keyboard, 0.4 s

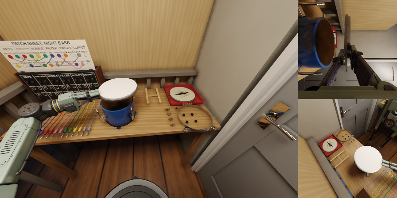R -279 314 424, 84 0 54, 1 -100 0, 15. Head -16 39. Camera 531, 0 63 78, 100 0 0

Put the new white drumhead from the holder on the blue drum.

> a16 f50 s7 e2 x15
